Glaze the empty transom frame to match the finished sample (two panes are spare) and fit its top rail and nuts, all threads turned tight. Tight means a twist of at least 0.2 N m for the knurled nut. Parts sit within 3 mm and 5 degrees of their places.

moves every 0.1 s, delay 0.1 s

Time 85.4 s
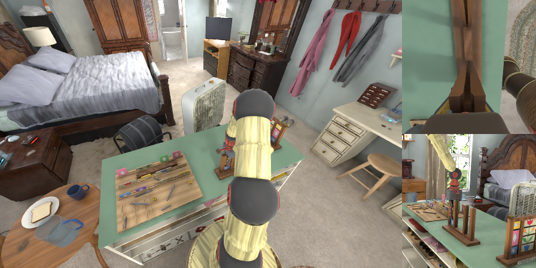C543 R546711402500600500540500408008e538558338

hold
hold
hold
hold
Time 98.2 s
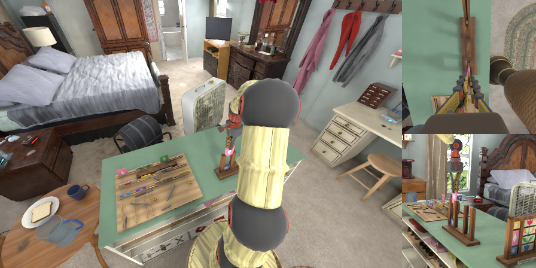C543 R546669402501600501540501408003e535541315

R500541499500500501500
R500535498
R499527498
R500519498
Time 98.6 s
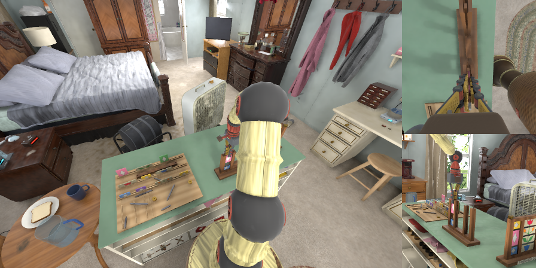C543 R546686402501600500540500408003e536547323

R500513498
R499506498
R499501498
hold
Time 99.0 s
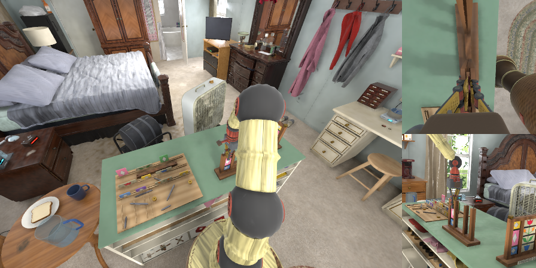C543 R546693402501600501540501408003e536549326

hold
R499498498500500500518
hold
hold
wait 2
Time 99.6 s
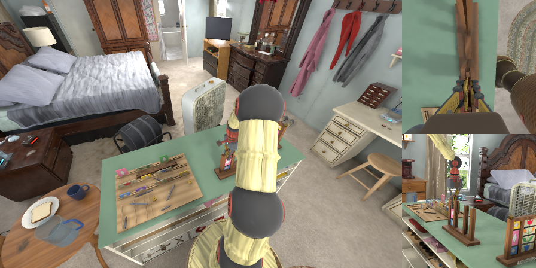C543 R546693402501600501540501408006e536549326

hold
hold
hold
hold
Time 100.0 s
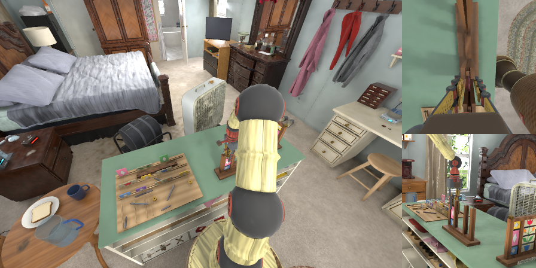C543 R546693402501600501540501408024e537549327

hold
R500493499
R500487499
R500477499
R500469498
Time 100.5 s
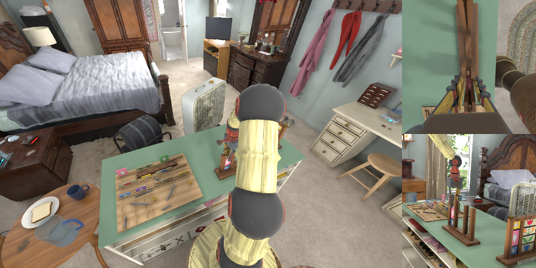C543 R546691402501600501540501408024e536548325

R500457498
R500450498
R500445499
R500443499
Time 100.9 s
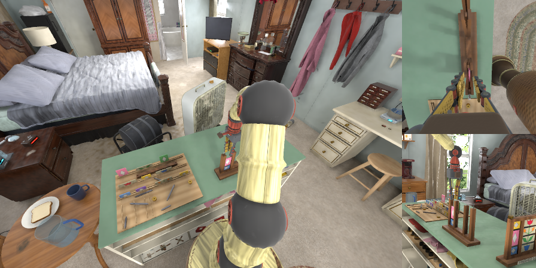C543 R546675402501600502540501408024e535542316

R500443499
R499444499
R498447498
R495453496
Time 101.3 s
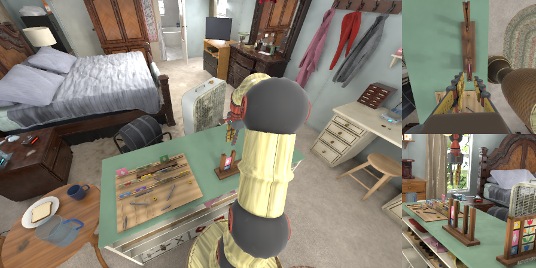C543 R546651402501600502540501408024e534537306

R490467492
R484482488499499500500
R477502483
R471515479
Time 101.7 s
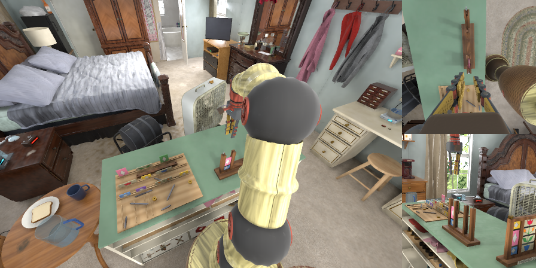C543 R542637400501600501540501408024e532534299

R466526476500499501500
R464530475
R464533474500499501500
R464532474
